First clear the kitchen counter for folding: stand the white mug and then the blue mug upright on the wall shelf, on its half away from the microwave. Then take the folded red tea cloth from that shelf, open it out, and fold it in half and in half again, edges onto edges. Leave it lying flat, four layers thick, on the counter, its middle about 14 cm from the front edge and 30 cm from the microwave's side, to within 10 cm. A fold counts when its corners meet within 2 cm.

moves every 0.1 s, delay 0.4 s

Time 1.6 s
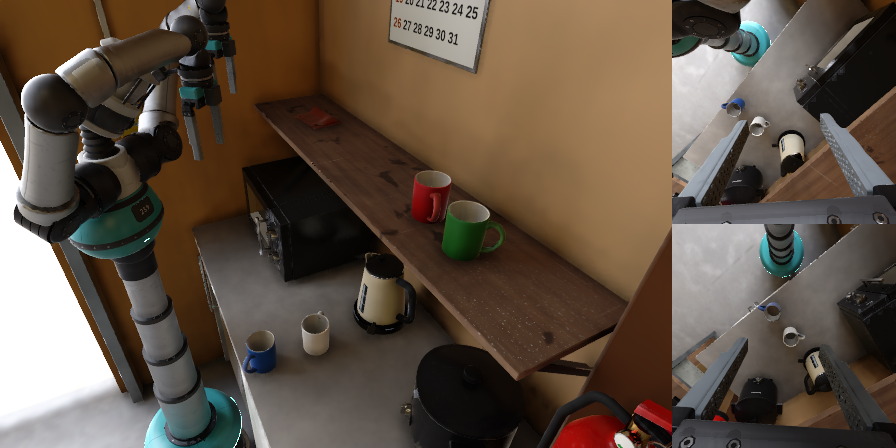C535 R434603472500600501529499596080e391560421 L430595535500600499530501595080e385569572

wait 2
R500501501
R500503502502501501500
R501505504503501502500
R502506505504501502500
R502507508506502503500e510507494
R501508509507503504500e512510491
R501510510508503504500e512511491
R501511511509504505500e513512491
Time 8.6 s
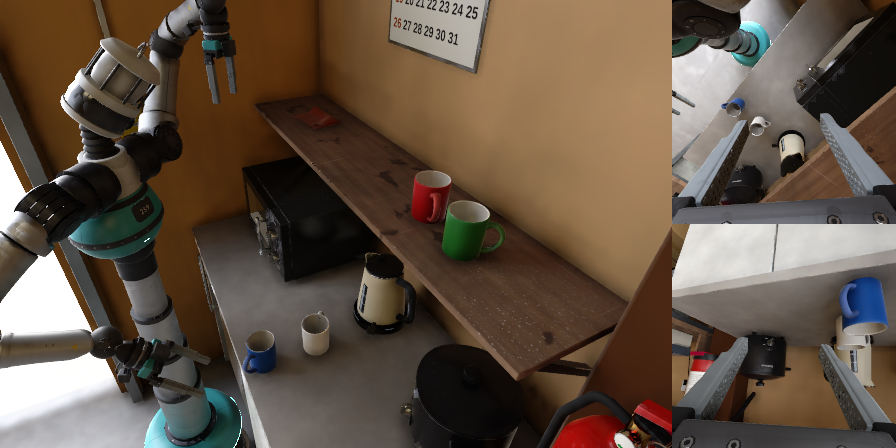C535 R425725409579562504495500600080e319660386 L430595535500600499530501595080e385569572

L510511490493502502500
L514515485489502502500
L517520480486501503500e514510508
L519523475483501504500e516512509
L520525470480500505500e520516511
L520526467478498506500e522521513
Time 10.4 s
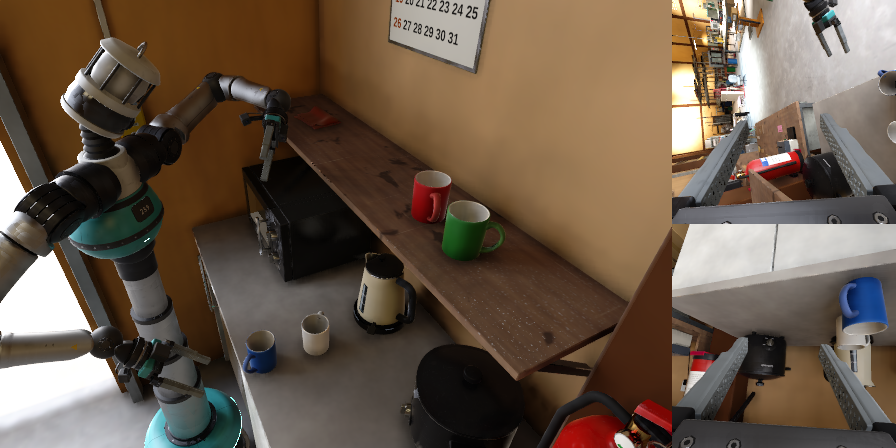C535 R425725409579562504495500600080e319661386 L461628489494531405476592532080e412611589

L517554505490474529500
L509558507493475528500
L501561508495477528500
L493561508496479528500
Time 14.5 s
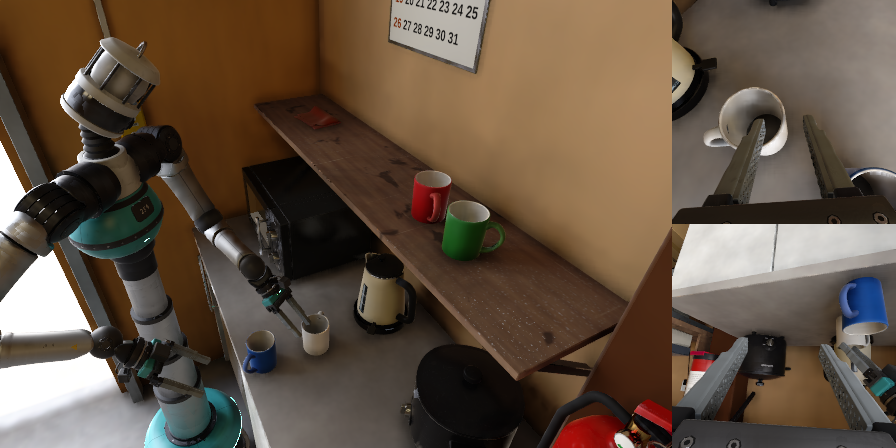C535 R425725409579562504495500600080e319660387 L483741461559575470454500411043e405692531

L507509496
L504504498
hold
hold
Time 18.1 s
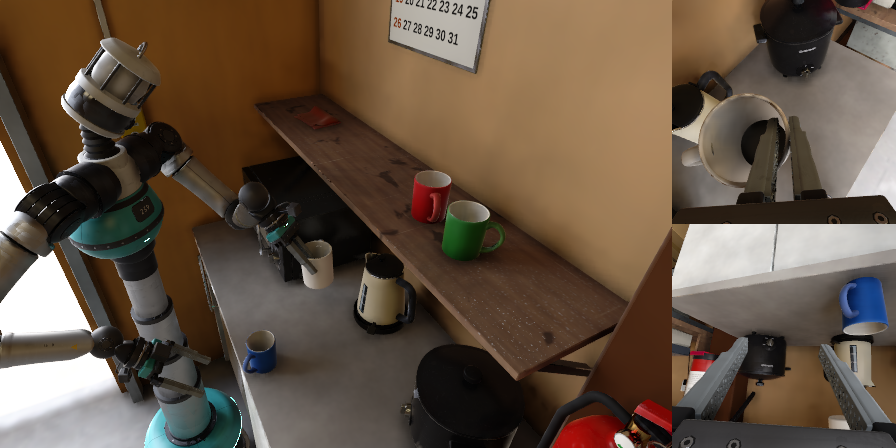C535 R425725409579562504495500600080e319661386 L492669452561574474462500408011e437672514

L503443495500498499500e522443499
L504444496500498499500e517440500
L511446499e512439505
L519450504500499500500e507443507
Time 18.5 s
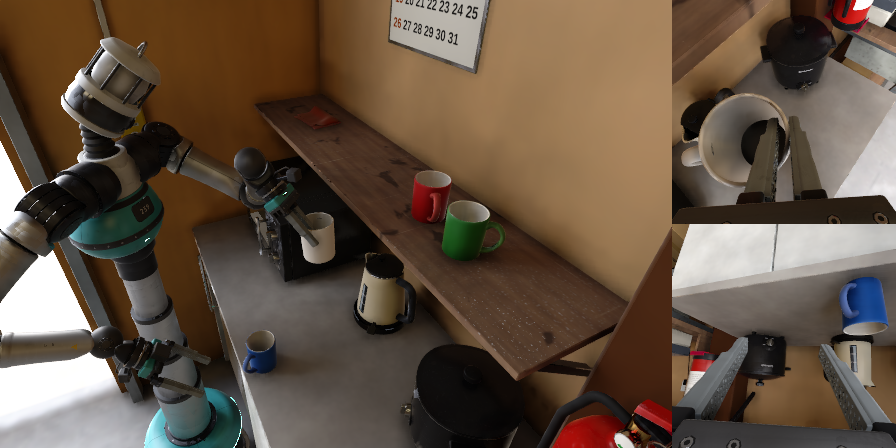C535 R425725409579562504495500600080e319660387 L493649450562575476464500407011e448656512

L530461511500499500500e502453515
L540473517500499499500e500462519
L547488523e499480518
L549497524e499491512
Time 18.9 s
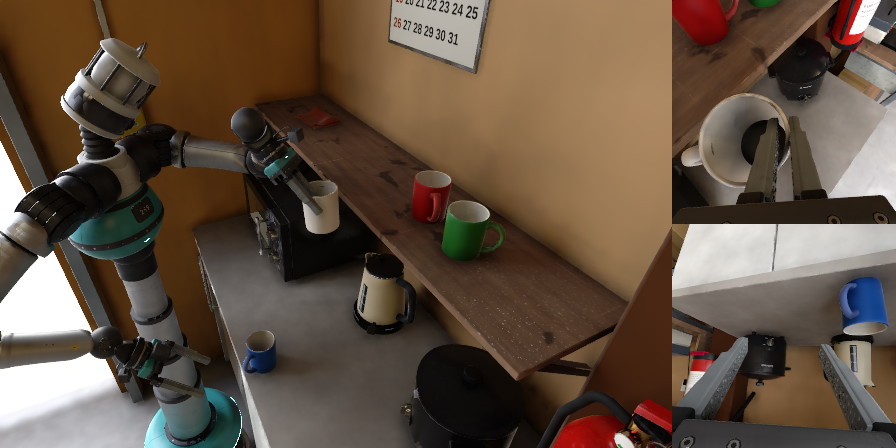C535 R425725409579562504495500600080e319661386 L496626449563575477466500406011e455630513

L547504523501500499500e500496504
L543506521
L529511514
L515516508
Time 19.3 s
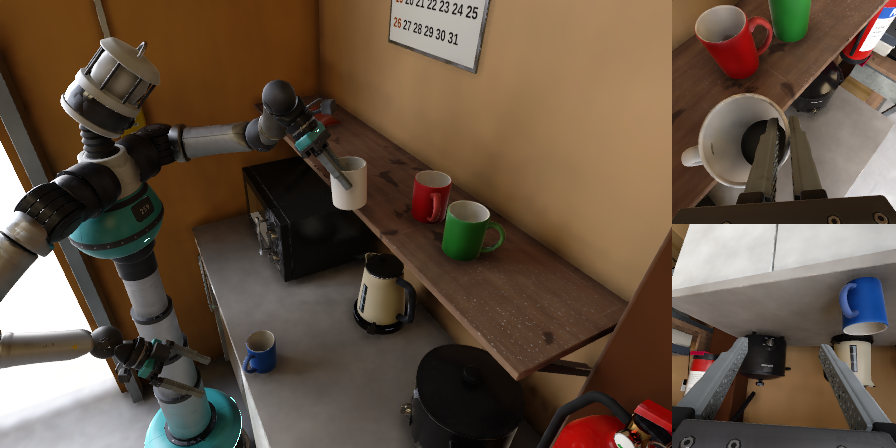C535 R425725409579562504495500600080e319660387 L514617457562575478468499405011e456614519

L505515503
L501511500
hold
L499502500
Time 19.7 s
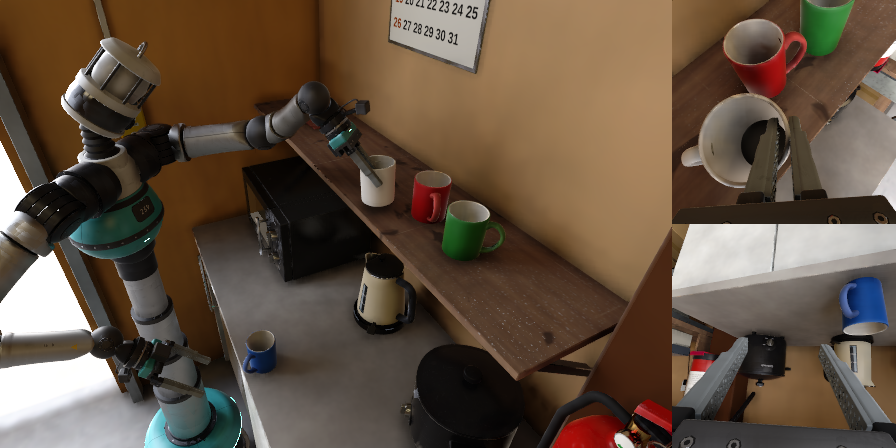C535 R425725409579562504495500600080e319660386 L530621464563575478468499405011e456614520

hold
hold
L500502501500500500528
L500501501
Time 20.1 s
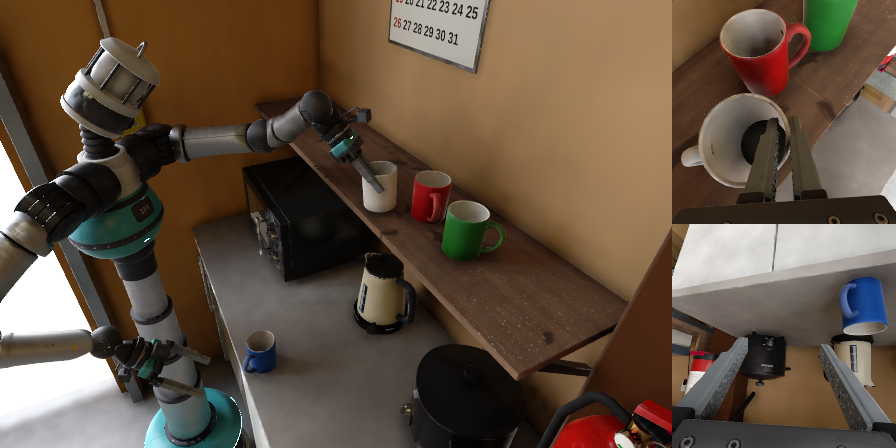C535 R425725409579562504495500600080e319660386 L530624464563574478468500405011e456617521

L500499500
hold
hold
L500499500
L497492502
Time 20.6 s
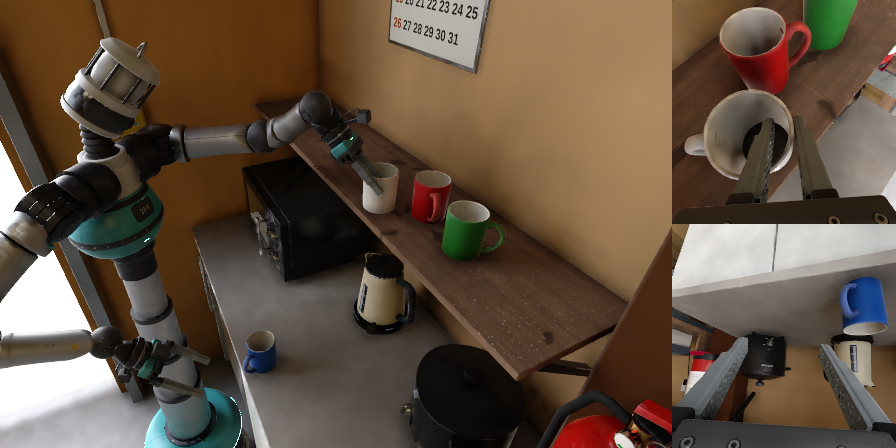C535 R425725409579562504495500600080e319661387 L530625465563574478467500405030e456617521

L493484503
L488475504
L482469502500500500505
L471474495
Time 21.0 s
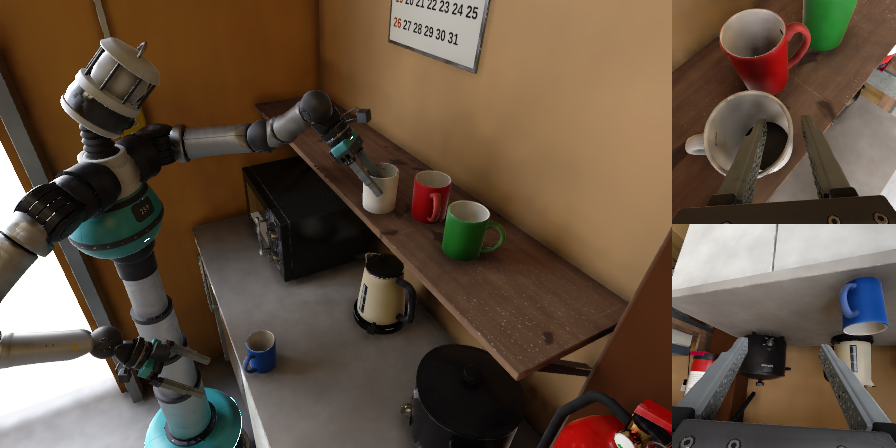C535 R425725409579562504495500600080e319661387 L530624464563574478467500405039e456617521

L461484486500500500510
L457498479
L459512474e501507495
L474530475500502501500e502515497
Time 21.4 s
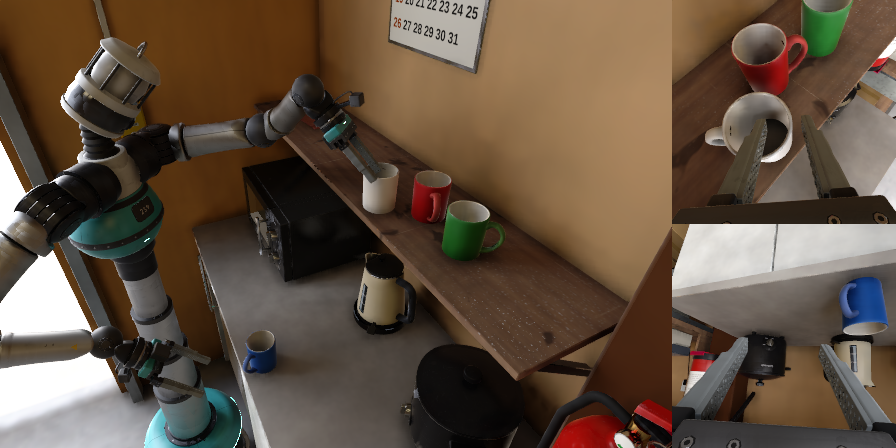C535 R425725409579562504495500600080e319661387 L525614466564574478467500405039e456612522

L490545477500503501500
L500552480500503501500
L503553481500503500500
L500553484500503500500
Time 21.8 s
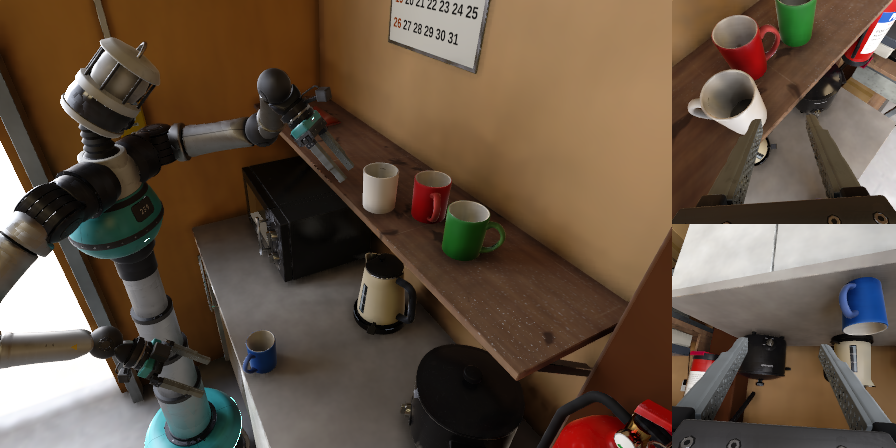C535 R425725409579562504495500600080e319661386 L508613458564574478468501405049e456612521

L494554488500503500500
L488553493499503500500
L482552498499503500500
L475549503500503500500
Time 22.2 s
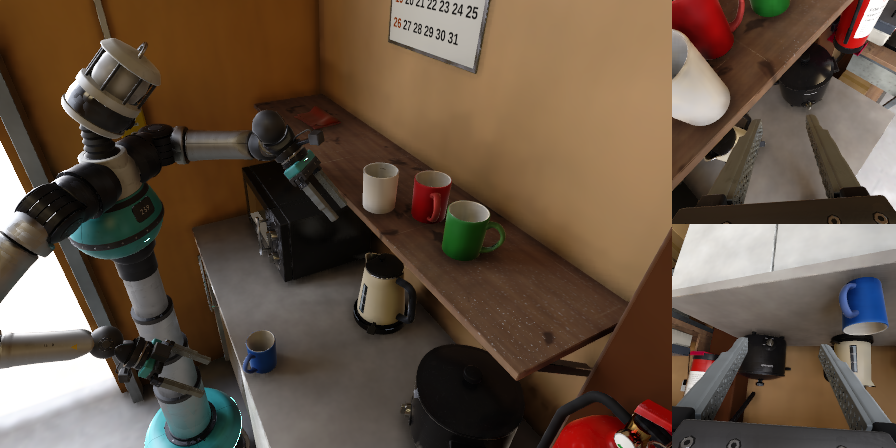C535 R425725409579562504495500600080e319661386 L506634449563574476464500407049e456624520

L469545507500503500500
L466543509500503500500
L466542510
L465542510500502501500
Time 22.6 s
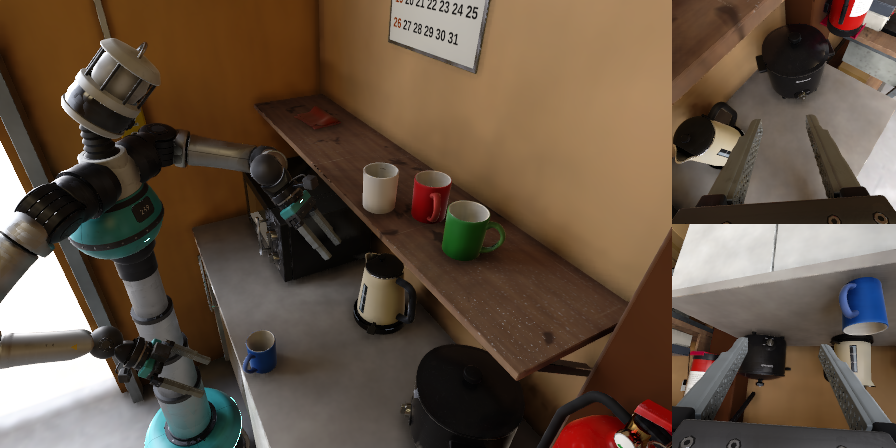C535 R425725409579562504495500600080e319661386 L500660445561574473459500409049e454641526

L465542510500502500500
L465542511500502500500
L465542511500503500500
L465542511501503500500
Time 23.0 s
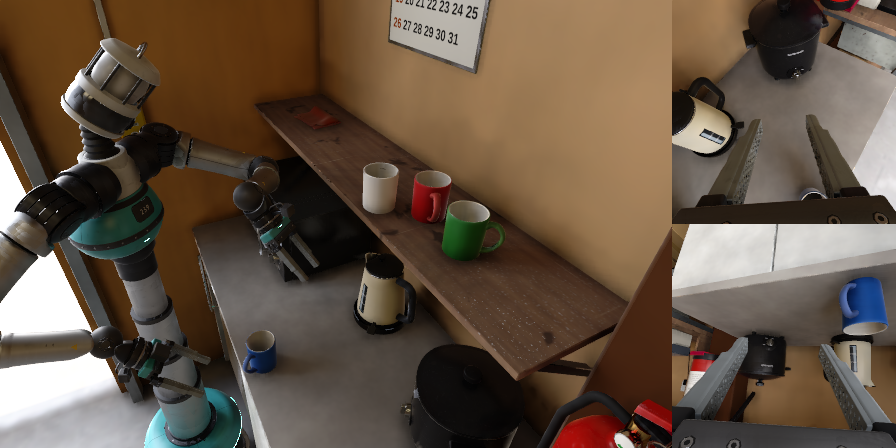C535 R425725409579562504495500600080e319661386 L487676449561574471456500410049e451649532

L465542511501502500497
L465542511500502501497
L464542510500503501500
L466542510500502500500
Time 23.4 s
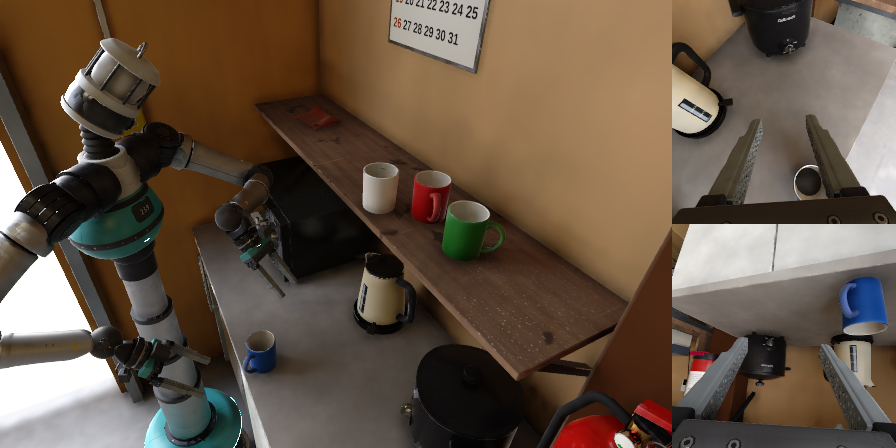C535 R425725409579562504495500600080e319661386 L472695454559574468453500412049e445659539

L469543509500502500500
L480544505500502500500
L493542500
L502533496
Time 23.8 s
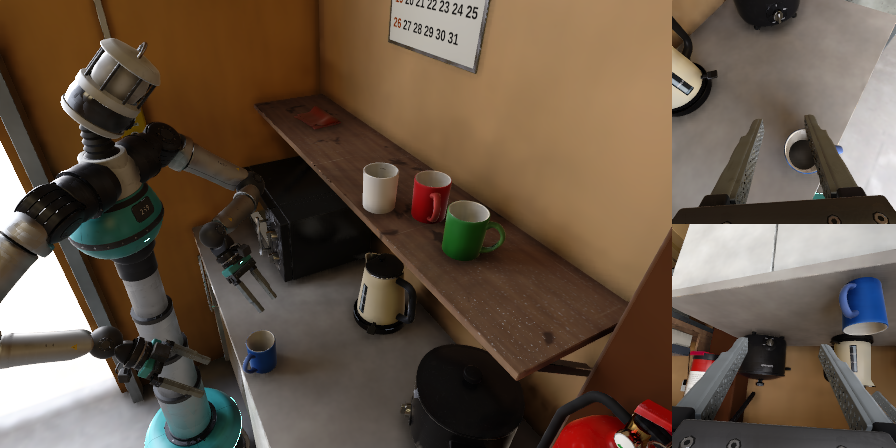C535 R425725409579562504495500600080e319661386 L455715459558574466450500414046e434671545

L505522496
L504511498
hold
L500500500
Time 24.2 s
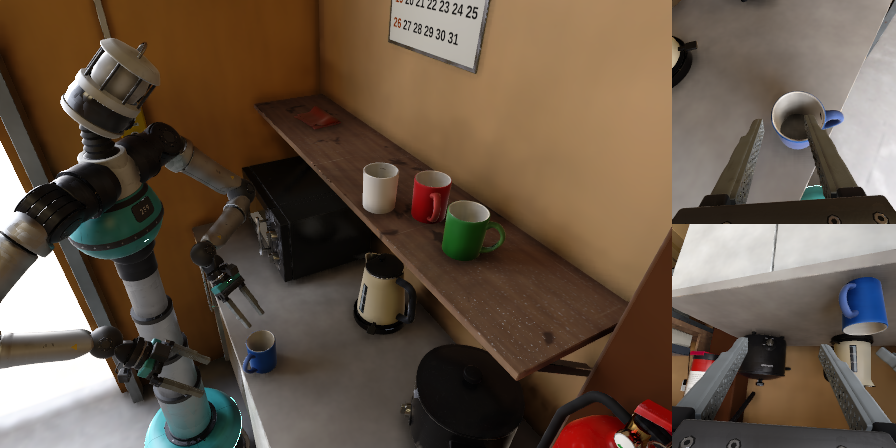C535 R425725409579562504495500600080e319661386 L448732461557574465448500414046e429676546

hold
L501500500
L503503502
L507508505500500500497
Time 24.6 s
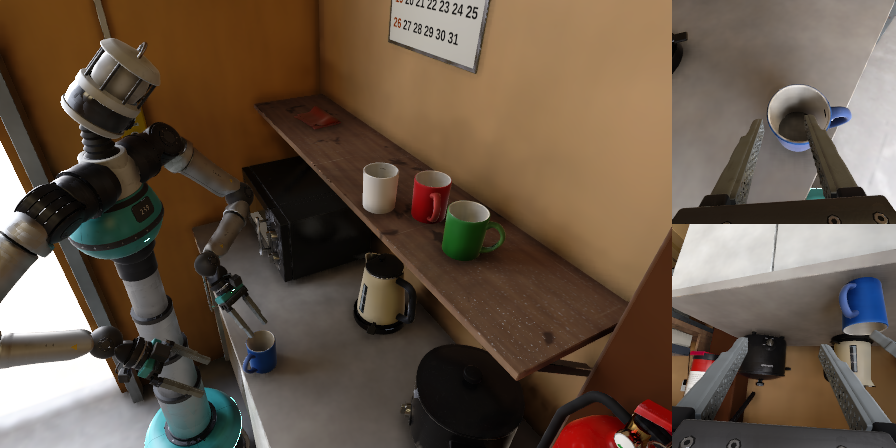C535 R425725409579562504495500600080e319661386 L449738460557574465448500414046e428677545

L511514505
L513518503
L514519498500501500500
L513518494
L511514493
